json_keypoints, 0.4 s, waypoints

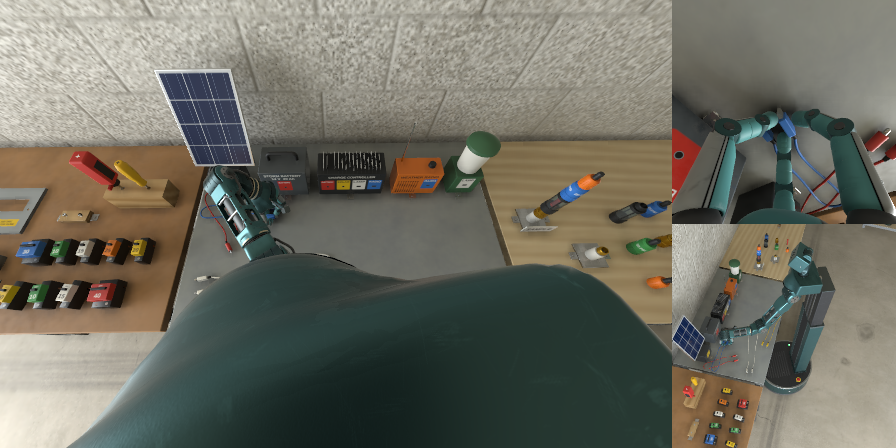R 533 5 16, 0 -1 -100, -4 100 -1, 21, tips 0 -17 153, 17 10 152, -17 10 153. Base. Head -25 64. Camera 86 -26 752, 39 -18 -90, -42 -91 0
{"arm": {"points": [532.6, 5.8, 135.6, 533.6, -15.2, 15.7, 531.8, 25.7, 15.5], "thumb": [0.0, -17.5, 152.8], "index": [16.8, 9.7, 152.3], "middle": [-16.8, 9.7, 152.5]}, "base": [0.0, 0.0, 0.000], "head": [-0.437, 1.120]}

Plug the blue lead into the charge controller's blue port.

{"arm": {"points": [532.6, 5.9, 135.5, 533.8, -9.1, 15.5, 532.4, 19.5, 15.4], "thumb": [0.0, -11.0, 152.5], "index": [15.0, 8.9, 152.3], "middle": [-9.4, 5.3, 152.7]}}
